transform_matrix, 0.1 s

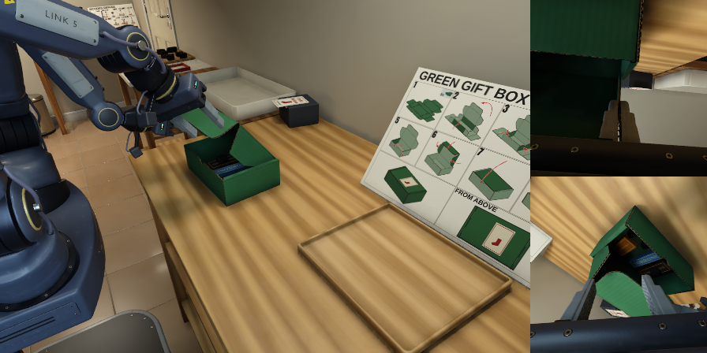R 446 -97 200, 57 16 -81, -68 63 -36, 60. L 478 103 130, 92 6 -38, -7 100 -1, 2. Base. Camera 233 -760 478, 40 76 -52, 87 -50 -6
right matrix: -0.455 -0.683 0.571 0.446 -0.757 0.635 0.157 -0.097 -0.470 -0.361 -0.806 0.200; gripper: 0.060
left matrix: -0.375 -0.071 0.924 0.478 -0.034 0.997 0.063 0.103 -0.926 -0.008 -0.377 0.130; gripper: 0.002
base: 0.000 0.000 0.000

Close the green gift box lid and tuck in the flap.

right matrix: -0.306 -0.819 0.485 0.458 -0.897 0.419 0.140 -0.065 -0.318 -0.392 -0.863 0.206
left matrix: -0.373 -0.072 0.925 0.478 -0.036 0.997 0.063 0.103 -0.927 -0.010 -0.374 0.130; gripper: 0.000
